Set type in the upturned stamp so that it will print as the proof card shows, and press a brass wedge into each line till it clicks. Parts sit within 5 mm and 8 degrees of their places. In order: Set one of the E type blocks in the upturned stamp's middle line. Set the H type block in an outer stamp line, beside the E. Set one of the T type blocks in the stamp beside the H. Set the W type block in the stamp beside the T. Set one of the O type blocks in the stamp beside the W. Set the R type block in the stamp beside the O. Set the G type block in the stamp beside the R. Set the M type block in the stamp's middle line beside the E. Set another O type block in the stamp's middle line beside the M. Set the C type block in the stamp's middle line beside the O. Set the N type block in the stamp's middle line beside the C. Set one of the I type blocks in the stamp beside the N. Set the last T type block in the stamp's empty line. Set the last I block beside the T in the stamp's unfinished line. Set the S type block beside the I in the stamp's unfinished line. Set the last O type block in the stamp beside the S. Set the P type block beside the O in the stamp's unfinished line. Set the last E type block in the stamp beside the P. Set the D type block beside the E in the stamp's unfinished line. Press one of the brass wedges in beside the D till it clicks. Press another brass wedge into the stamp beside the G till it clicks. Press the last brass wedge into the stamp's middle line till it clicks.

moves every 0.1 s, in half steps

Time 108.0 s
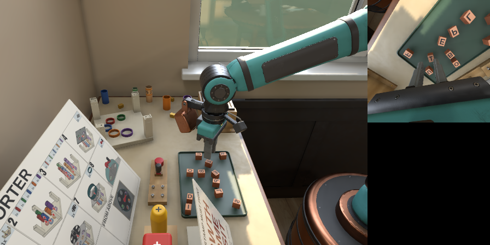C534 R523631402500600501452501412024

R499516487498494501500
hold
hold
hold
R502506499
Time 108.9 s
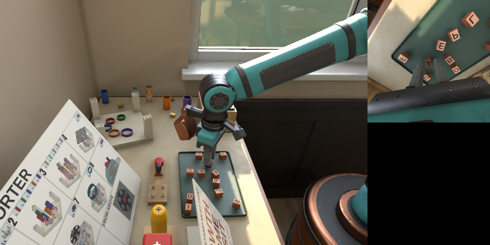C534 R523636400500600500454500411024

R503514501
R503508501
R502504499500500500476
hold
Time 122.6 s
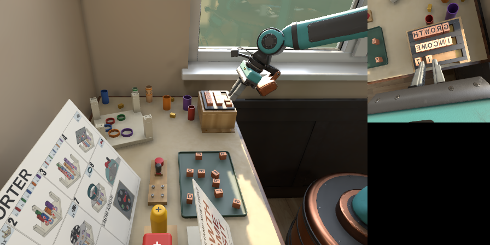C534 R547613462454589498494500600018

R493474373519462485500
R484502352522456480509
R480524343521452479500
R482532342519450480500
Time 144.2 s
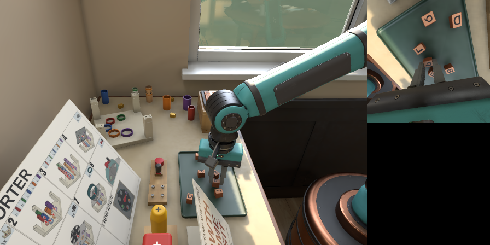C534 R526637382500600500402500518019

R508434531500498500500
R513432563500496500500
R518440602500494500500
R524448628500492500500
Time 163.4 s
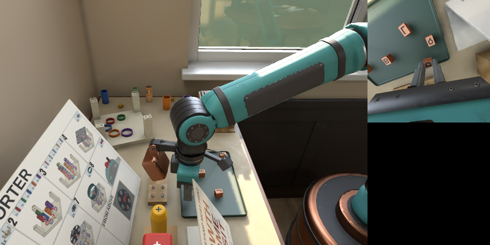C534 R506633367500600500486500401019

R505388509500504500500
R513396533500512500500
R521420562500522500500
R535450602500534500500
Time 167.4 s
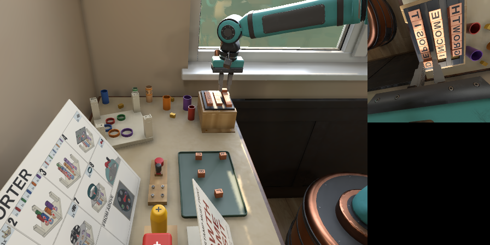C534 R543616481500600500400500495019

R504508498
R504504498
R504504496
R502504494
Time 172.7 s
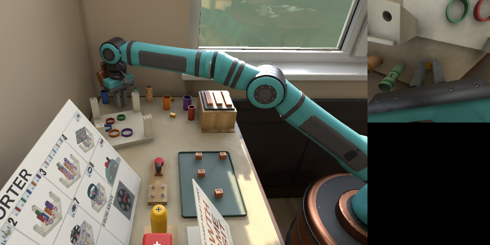C534 R440639486500600500431500427018

R501472499
R506446497500498500500
R528412498500484500500
R554386496500466500500
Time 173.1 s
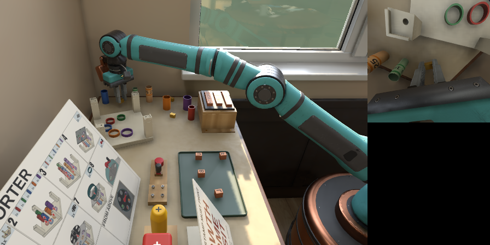C534 R441630486500600500435500424018

R578372497500452500500
R590376496500444500500
R605406497500434500500
R619438498500424500500
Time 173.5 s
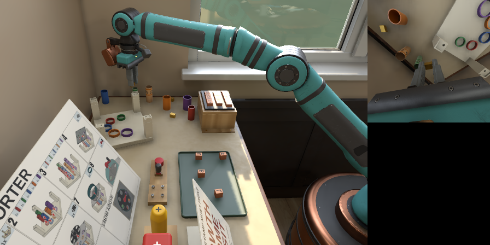C534 R456612486500600500463500407018

R638466498500412500500
R651482496500404500500
R658490495500398500500
R660492496500396500500
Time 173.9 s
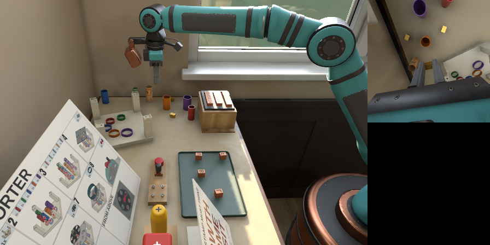C534 R480609485500600500517500401018

R661494495500394500500
R662494495500394500500
R663496495498394499500
R662494496498396499500
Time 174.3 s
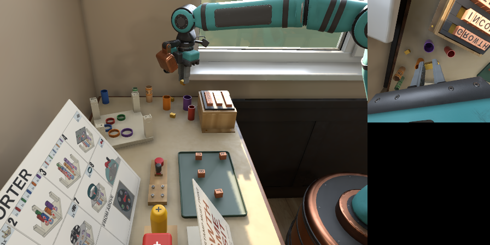C534 R507609485499600500570501429018

R660496497500396497500
R659496497502398499500
R647498496502404499500
R630500497500414500500
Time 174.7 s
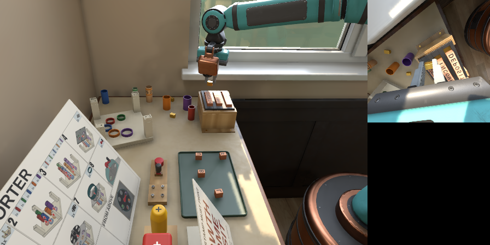C534 R532609485499600500598501478018

R599510498499434498500
R569518499500456498500
R538518498500476498500
hold
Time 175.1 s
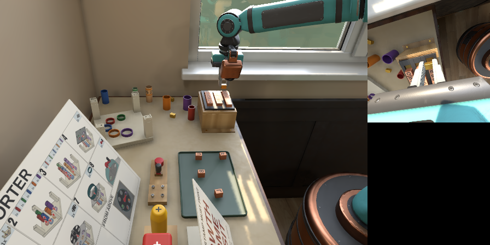C534 R543612484500600500600500504018

R506502498
hold
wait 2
R500502498
R500508498
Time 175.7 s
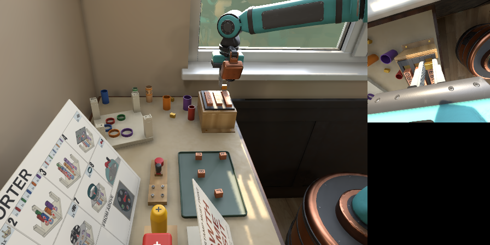C534 R543613484500600500600500504018

R500516498
R500520498
R502518498
R502514498
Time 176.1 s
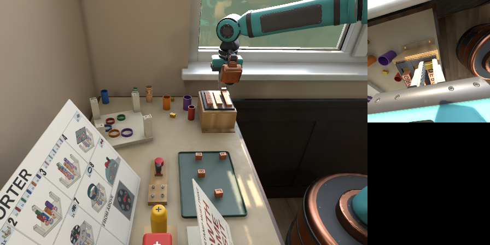C534 R543616484500600500600500504018

R504508498
R504506498
R504506498
R502510498
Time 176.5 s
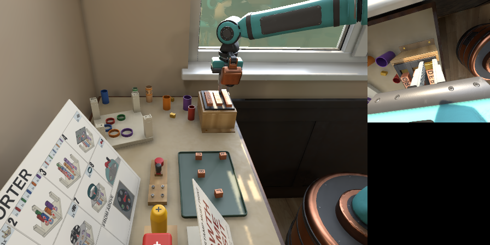C534 R543618484500600500600500504018

R500516498
R500522498
hold
R502520498
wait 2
R502510498
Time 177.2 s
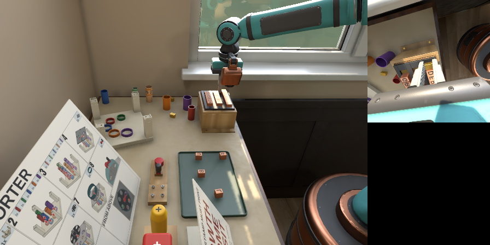C534 R543618484500600500600500505018

R502500498
R502496498
R502494498
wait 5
R502496498500500500510
R502496498500500500505
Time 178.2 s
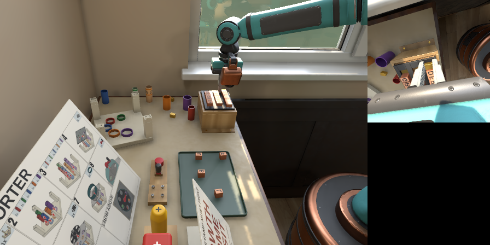C534 R543618484500600500600500505018

hold
hold
R502494500
R502476500
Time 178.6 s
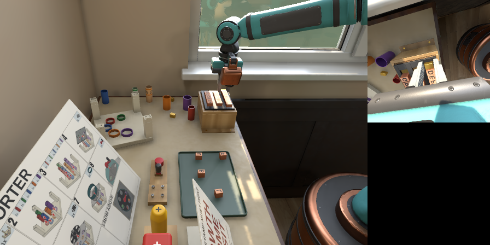C534 R543618484500600500600500505023

R496454502500502500500
R461446510502514500500
R421454523504530498503
R381484535508544496500
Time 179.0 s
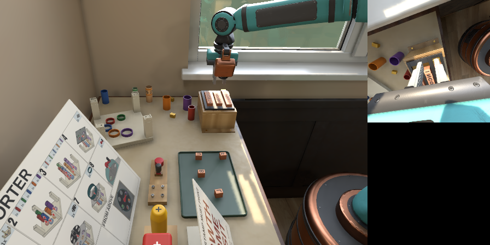C534 R538611486500600501600500498026

R363512543508550496500
R355528545510554495500
R355536544510554496500
R360548544512552497500
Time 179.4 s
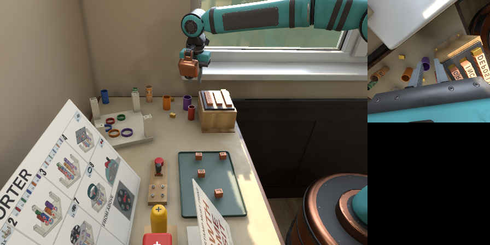C534 R515614493504600505595497469026

R368564541510548499500
R386576534509542501500
R407578529507534501500
R438568520507524500500
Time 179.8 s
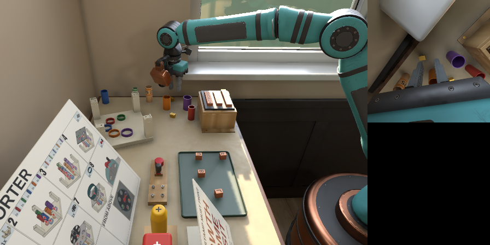C534 R495626500507599508584498446026

R464556514506514501500
R485534506
hold
hold
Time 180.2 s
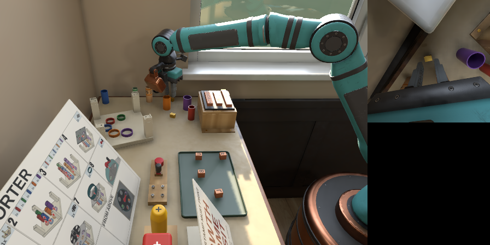C534 R490633502508599510580500440026

hold
R502498499
hold
R502502499500502500500
R502508499
R503516500
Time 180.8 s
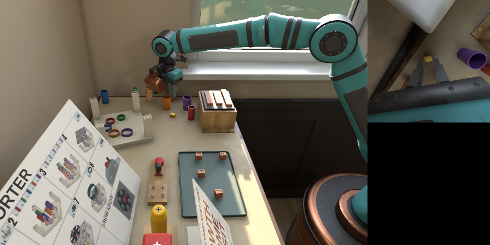C534 R490634502508599510580500440026

R503520500
R504518502
R503514500
R503508500
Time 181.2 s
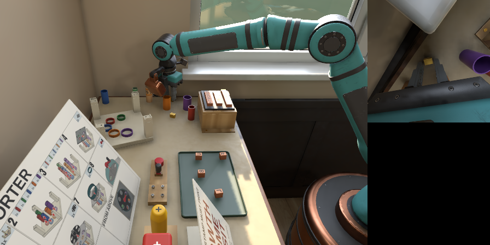C534 R490638502508599510580500440026

R502504499
R502502499500500500473
hold
hold
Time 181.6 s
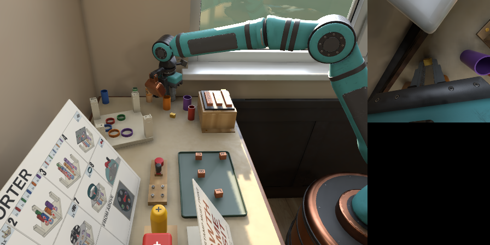C534 R490639502508599510580500440019

hold
R500484497
R499460496
R509436488500520503500
R529420478500556507500
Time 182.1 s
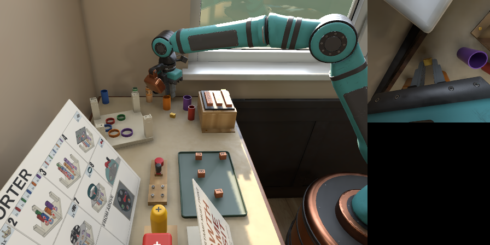C534 R490633501508599509577500436018

R549418472499590511500
R561422468497610511500
R563428466497618510500
R565436466496620507500
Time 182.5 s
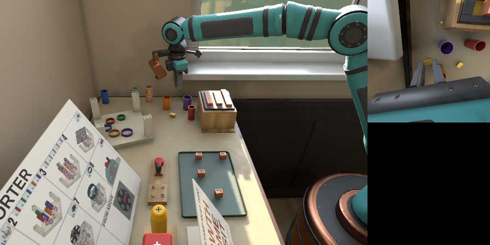C534 R500621496505600504526502403018

R563442465496620505500
R565448465495620503500
R564454464494620502500
R565462464494622499500
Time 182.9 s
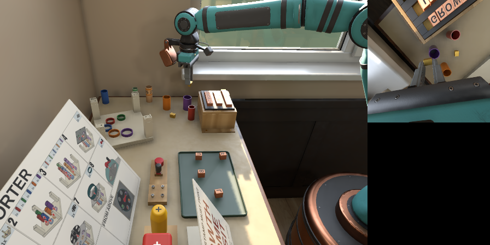C534 R510613491504600498458499409018

R566470466493622498500
R565476465493622495500
R563484466493616495500
R557492469492606494500
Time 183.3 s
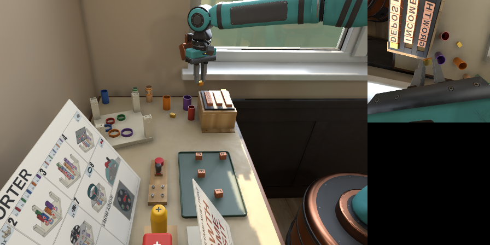C534 R520609485502600492410498456018

R547502474494588494500
R536514480494568493500
R524518486497544495500
R514514490498524498500
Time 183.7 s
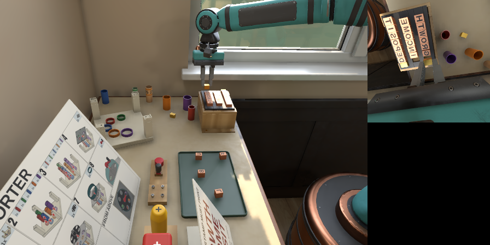C534 R526612482501599488400500493018

hold
hold
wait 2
R502500498504500500500
R502506498508500500500
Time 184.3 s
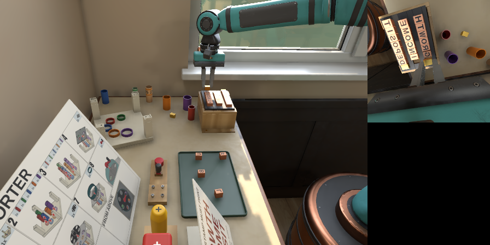C534 R526613482501599488400500495018

R502514498
R500520498
R502518500
R502514500
